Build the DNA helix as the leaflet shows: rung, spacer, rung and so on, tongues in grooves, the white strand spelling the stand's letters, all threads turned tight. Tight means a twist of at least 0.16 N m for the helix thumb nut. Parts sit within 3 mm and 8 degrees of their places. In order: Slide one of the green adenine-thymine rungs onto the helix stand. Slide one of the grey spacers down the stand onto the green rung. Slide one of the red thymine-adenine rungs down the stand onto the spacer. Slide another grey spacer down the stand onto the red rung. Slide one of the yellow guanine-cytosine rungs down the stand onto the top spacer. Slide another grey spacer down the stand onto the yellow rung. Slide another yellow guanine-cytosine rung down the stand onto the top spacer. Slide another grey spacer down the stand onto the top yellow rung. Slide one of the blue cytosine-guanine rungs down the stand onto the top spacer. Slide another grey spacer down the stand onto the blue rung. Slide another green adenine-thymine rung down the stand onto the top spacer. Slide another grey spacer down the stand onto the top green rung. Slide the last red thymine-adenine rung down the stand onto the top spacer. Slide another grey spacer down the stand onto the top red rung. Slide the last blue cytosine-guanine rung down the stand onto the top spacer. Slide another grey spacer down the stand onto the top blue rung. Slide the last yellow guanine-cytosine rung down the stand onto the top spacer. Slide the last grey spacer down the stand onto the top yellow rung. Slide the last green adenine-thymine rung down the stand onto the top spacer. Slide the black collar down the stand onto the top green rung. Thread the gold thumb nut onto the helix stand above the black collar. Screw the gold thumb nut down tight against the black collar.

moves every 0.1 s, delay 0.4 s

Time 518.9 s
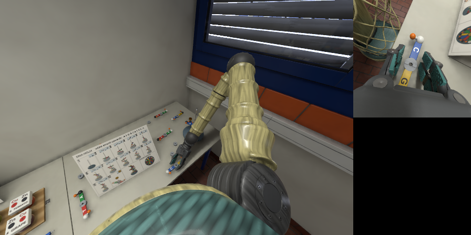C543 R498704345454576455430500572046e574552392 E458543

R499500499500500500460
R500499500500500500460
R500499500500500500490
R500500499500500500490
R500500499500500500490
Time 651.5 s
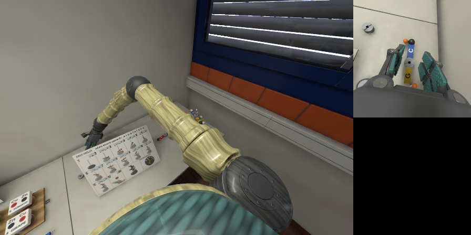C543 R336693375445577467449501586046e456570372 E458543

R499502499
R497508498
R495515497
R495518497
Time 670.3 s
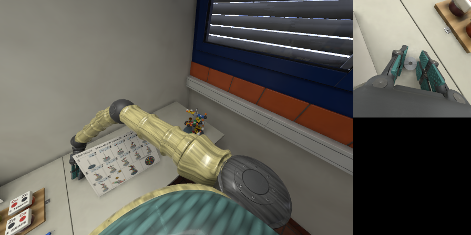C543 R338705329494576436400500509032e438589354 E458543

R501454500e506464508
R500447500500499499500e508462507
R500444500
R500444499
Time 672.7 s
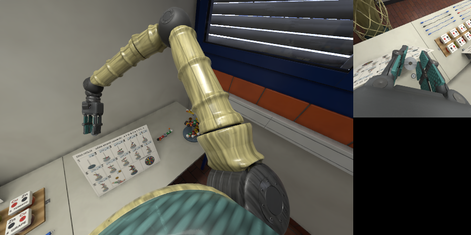C543 R395618355492577436401500512032e503514378 E458543

R551498525
R550497524500501499500
R550498523e546501502
R550499523e546504502
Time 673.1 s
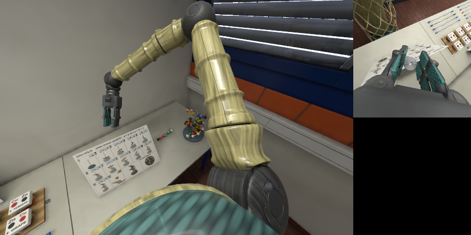C543 R417616365492577436401499512032e524511381 E458543

R551500524e545504499
R551500525500500499500e544505497
R551500525e544507497
R550500524500500499500e543508496
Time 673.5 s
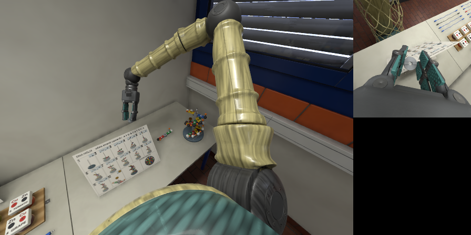C543 R436615374491577436401499514032e539511382 E458543

R550501523e542508494
R551502523500500499500e541510493
R551502524e540511493
R551503524500500499500e539513492
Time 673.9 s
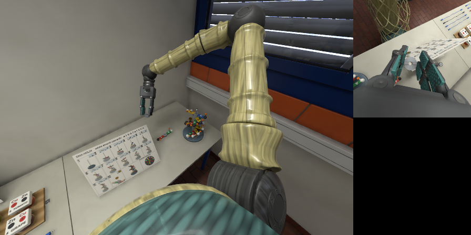C543 R458615384490576436401499514032e560514381 E458543

R551504524e537513491
R551504524501500499500e536514490
R551504524e533515491
R551505523500500499500e531516491
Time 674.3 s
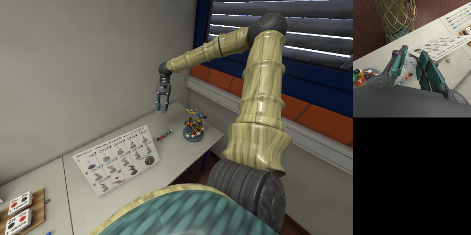C543 R482615395490576436401499515032e583520377 E458543

R551506524e529517491
R551507523500500499500e526517491
R550509523e523517492
R549511522500500498500e521517493
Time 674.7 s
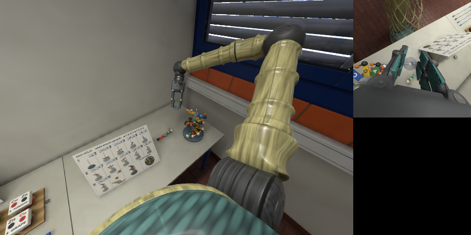C543 R505617405489577437401499516032e598527373 E458543

R542513519
R533514516500500499500
R521513510
R512511505
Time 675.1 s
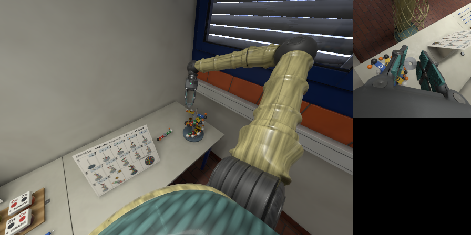C543 R523620414488576437401499517032e607533369 E458543

R506507501e502506501
R501504499e502506501
Re501505501
R497500497
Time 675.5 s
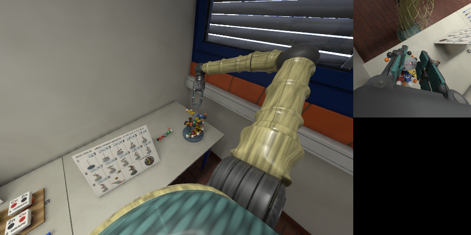C543 R536627419489576436401500517032e611539367 E458543

hold
R497500497
hold
R497501497
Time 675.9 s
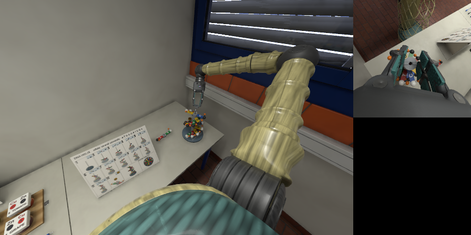C544 R534628418489576436401500517032e609539364 E458543

hold
hold
hold
hold
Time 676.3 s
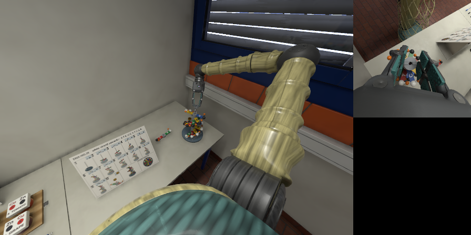C544 R533629417489576436401500517032e608539364 E458543

hold
hold
hold
hold
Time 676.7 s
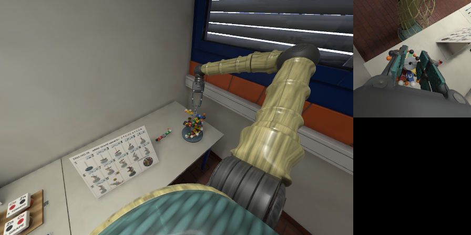C544 R533629417489577437401500517032e608539364 E458543

hold
R501502500
R501503500
hold
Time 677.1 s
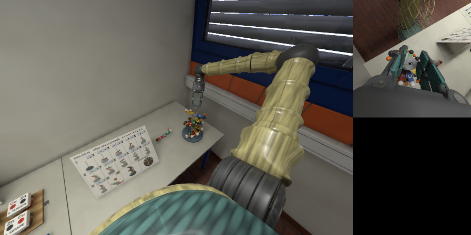C543 R534628417489577437401500517032e609539365 E458543

hold
hold
R500501500
R499502499500501500500
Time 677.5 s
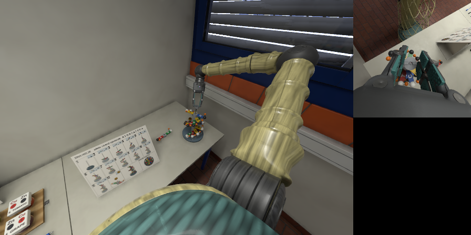C543 R535629418489576436401500517032e611540367 E458543

R499504498
R499505499
R500506499
R500506499
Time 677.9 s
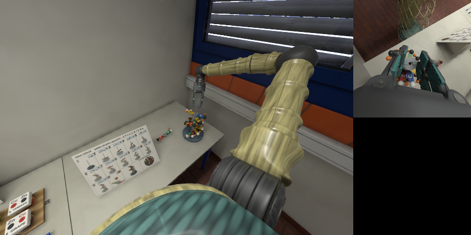C543 R536629419489576437402500517032e612540367 E458543

R500506499
R500505500
R500504500
hold
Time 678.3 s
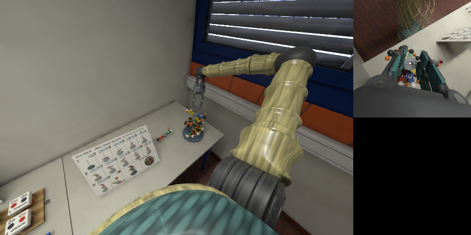C543 R536632419489576436402500518032e612541368 E458543

hold
hold
hold
hold
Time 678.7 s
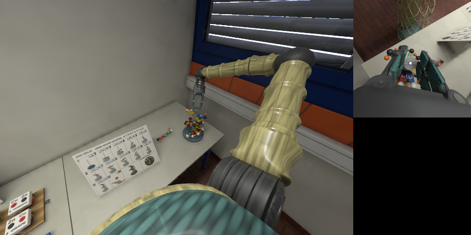C543 R537633420489576436402500518032e612542369 E458543

R500499499
hold
hold
R499501499
R498503499
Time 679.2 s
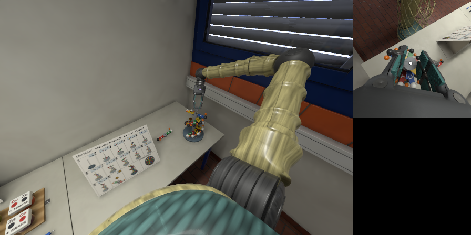C543 R537633420488576436402500518032e612542369 E458543

R498506499e501505501
R499508499
R499510499
R499509499
R499511499
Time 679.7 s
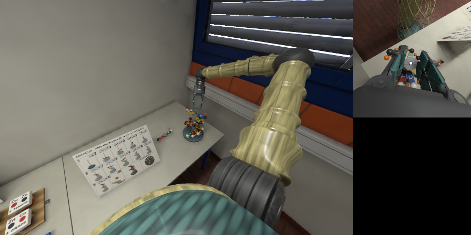C543 R537634420489576437402500518032e612543370 E458543

R499512499
R499510499
R499507499
R499504499e502506500
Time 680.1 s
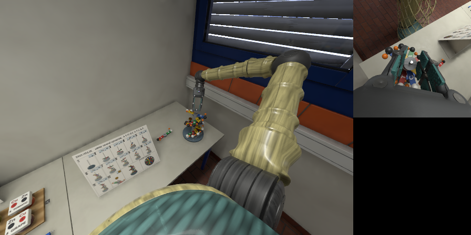C543 R536639419489576436402500518032e611544370 E458543

R499502499
R499501499
R499500499
hold
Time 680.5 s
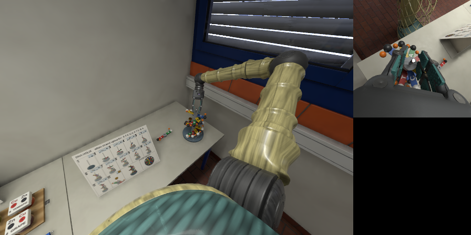C543 R536643419489576436402500518032e610545371 E458543

R499500499
hold
hold
hold
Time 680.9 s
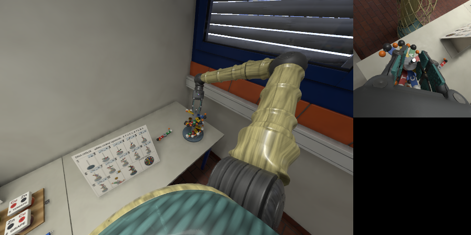C543 R536644419489576436402500518032e610546371 E458543

hold
hold
R498500498
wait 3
R499502499
R499504499
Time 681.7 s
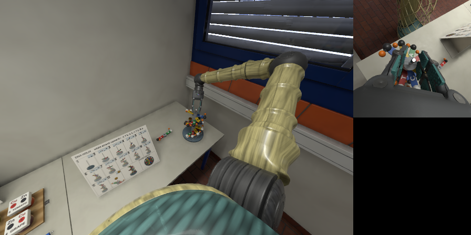C543 R535644418489576437402500518032e609545370 E458543

R499500498
hold
R499500499
hold
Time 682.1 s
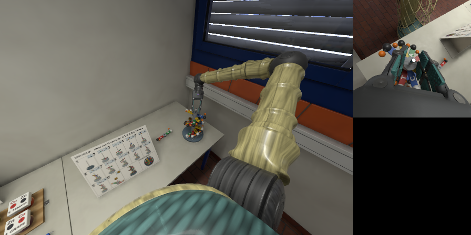C543 R535644418489576436402500518032e608545370 E458543

hold
hold
R499501499
hold
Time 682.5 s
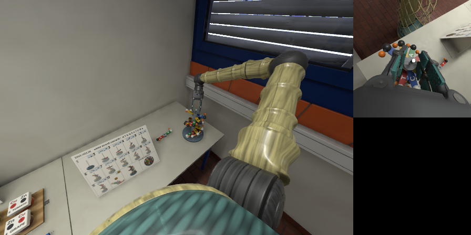C543 R535644418489576437402500518032e608545370 E458543

R499502499
hold
hold
R499500499
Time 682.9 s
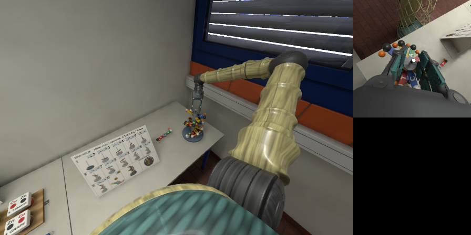C543 R534644418489576436402500518032e608545370 E458543

hold
hold
hold
hold
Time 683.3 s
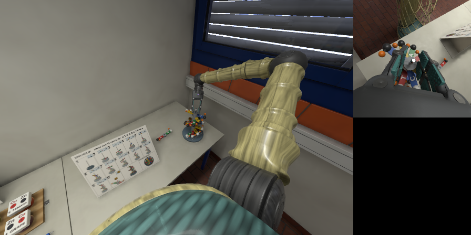C543 R535644418489576437402500518032e608545370 E458543

hold
hold
hold
R499500499500500500514
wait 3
R500499500
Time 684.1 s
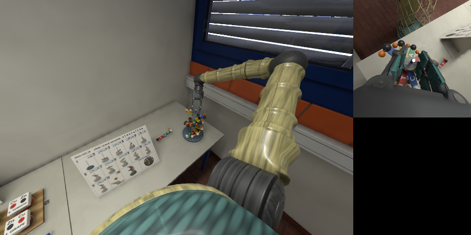C543 R534644418489576436402500518032e608545370 E458543

R501495507
R502491516
R503484526
R502479534501501500500e481495511
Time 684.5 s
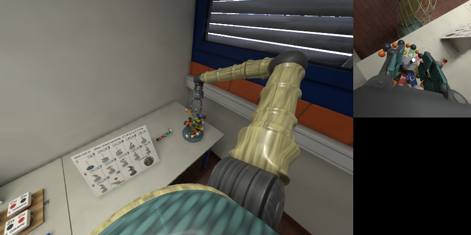C543 R534644418489576436402500518046e608545370 E458543

R492477539503503499500e473492514
R481479540504505499500e465490517
R466484538505507499500e459492520
R456492533505508499500e457496520
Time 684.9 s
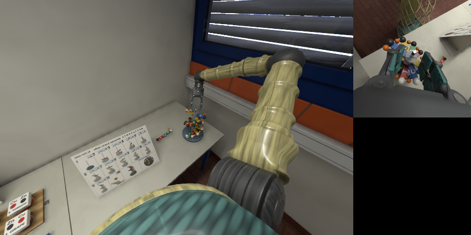C543 R536638427488576436402500518046e602541373 E458543

R450501524505507498500e457500519
R446509515505507498500
R446518504506508499500
R450526495506508499500
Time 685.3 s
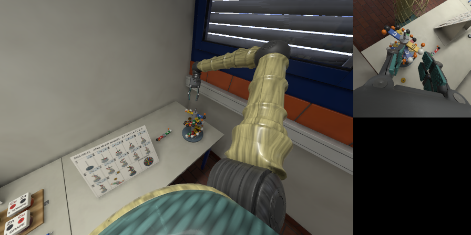C543 R528631442485579441403500525046e589537377 E458543

R456532486505508499500
R460537481505508498500e488511507
R466540478505508498500
R472542476505508499500
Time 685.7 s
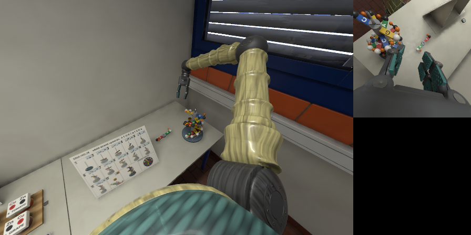C544 R504636449481584449407501536046e568535384 E458543

R477544473505508499500
R481545472504508499500
R484546472504508499500e491506504
R485546470504508498500e488505504
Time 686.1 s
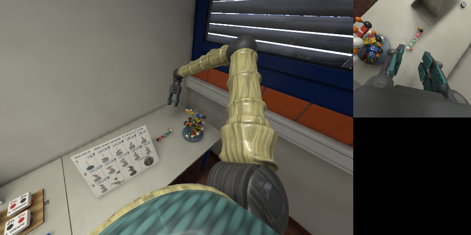C543 R490649444479587456411501545046e565536388 E458543

R485543467504508497500e483503504
R485541466505507497500e479502504
R487536469504506498500
R490530474503505499500
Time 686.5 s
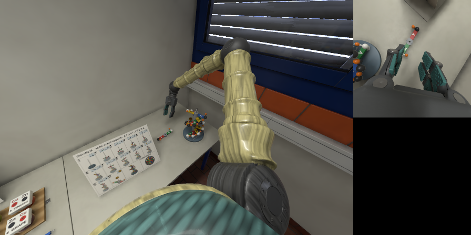C543 R481671432477591465417501556046e559538391 E458543

R494524483502503499500
R498518490501502500500
R500511495
R499504497500500500500
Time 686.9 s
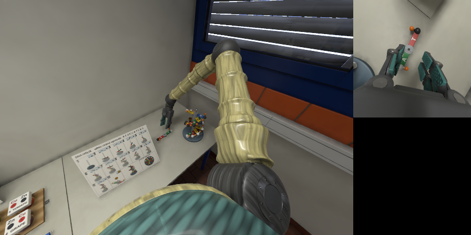C543 R475688419478593472423501564046e550540393 E458543

R498499498
hold
hold
R500500500
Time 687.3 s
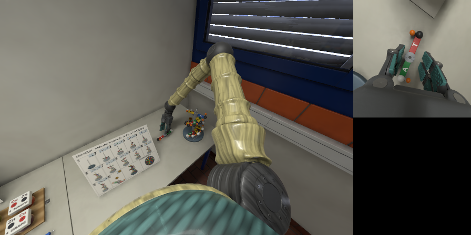C543 R474695415477594474425500566046e547542394 E458543

hold
hold
hold
R500499500
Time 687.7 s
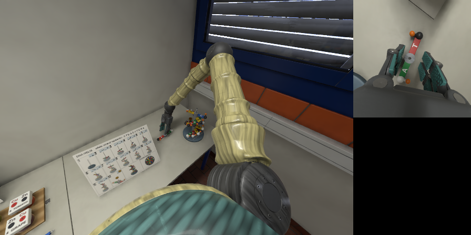C543 R474694416478594474424500565046e547542395 E458543

hold
hold
hold
R499500498
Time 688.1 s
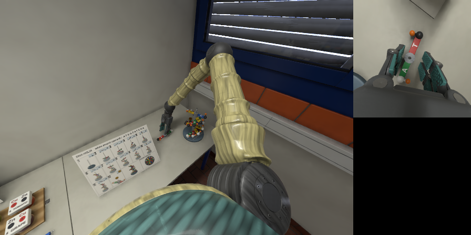C543 R474694416478594474424500565046e547542395 E458543

R497507495
R496514492
R496518493
R498517495
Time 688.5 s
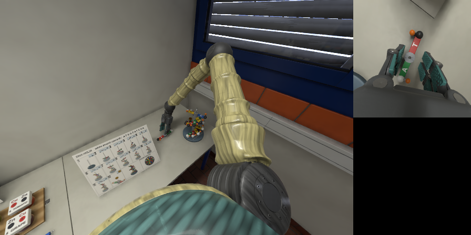C543 R474695416478594474424500565046e547542395 E458543

R499514498
R500510499e502509502
R499506500
R500503499
